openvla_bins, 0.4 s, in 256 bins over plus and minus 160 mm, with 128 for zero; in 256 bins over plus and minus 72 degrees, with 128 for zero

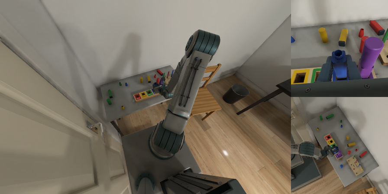R 89 -104 881, -34 -36 87, 92 -32 23, 26. Base. Head -19 55. Camera 774, 0 -57 -82

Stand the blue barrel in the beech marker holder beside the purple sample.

128 138 143 128 128 128 49 128 128 128 128 128
